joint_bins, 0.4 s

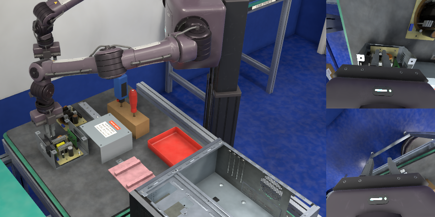R joints 99 17 -125 54 -69 26 35, 631 -204 117, -1 -1 -100, -100 -7 1, 41. L joints 89 16 -114 52 -69 14 68, 616 173 57, 0 0 -100, -87 -50 0, 8. Torso joints 749. Base. Camera 389 1519 1183, -12 -78 -61, -99 14 2

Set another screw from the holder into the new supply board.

128 128 128 128 128 128 128 94 123 125 127 121 131 128 126 0 128 128 128 128
